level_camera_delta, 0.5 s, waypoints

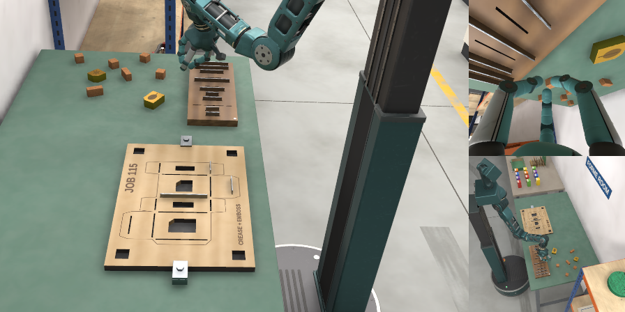R -98 775 1520, -39 90 20, -90 -32 -30, 16, tips 0 -17 153, 14 8 152, -14 8 153. Base. Camera 853, 4 59 81, 100 -6 0

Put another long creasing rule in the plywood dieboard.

R575508588483466451500t500500500i500500500m500500500 B500500500
